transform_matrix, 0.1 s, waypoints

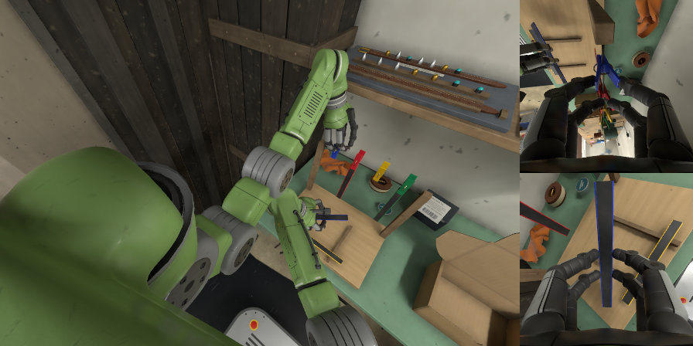R 510 97 120, 55 -35 -76, -80 -48 -36, 17, tips 18 -17 147, 18 16 146, -18 16 147, -18 -17 147. L 666 137 333, 14 -39 -91, 98 -8 18, 26, tips 19 21 147, 18 -20 147, -18 -10 144, -18 10 144. Base. Camera 103 42 788, 51 40 -76, 61 -79 -1
right matrix: 0.238 -0.800 0.551 0.510 -0.807 -0.479 -0.346 0.097 0.541 -0.362 -0.759 0.120; gripper: 0.017; thumb: 0.018 -0.017 0.147; index: 0.018 0.016 0.146; middle: -0.018 0.016 0.147; ring: -0.018 -0.017 0.147
left matrix: 0.140 0.981 0.137 0.666 0.919 -0.077 -0.388 0.137 -0.370 0.180 -0.912 0.333; gripper: 0.026; thumb: 0.019 0.021 0.147; index: 0.018 -0.020 0.147; middle: -0.018 -0.010 0.144; ring: -0.018 0.010 0.144
base: 0.000 0.000 0.000

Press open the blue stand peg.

right matrix: 0.261 -0.717 0.647 0.522 -0.725 -0.588 -0.358 0.104 0.637 -0.375 -0.674 0.128; gripper: 0.002; thumb: 0.018 -0.013 0.145; index: 0.018 0.012 0.145; middle: -0.018 0.009 0.145; ring: -0.018 -0.011 0.144
left matrix: 0.143 0.979 0.147 0.668 0.921 -0.077 -0.383 0.137 -0.363 0.190 -0.912 0.333; gripper: 0.000; thumb: 0.019 -0.010 0.130; index: 0.018 0.020 0.123; middle: -0.018 0.020 0.125; ring: -0.018 -0.019 0.125
base: 0.000 -0.001 0.000
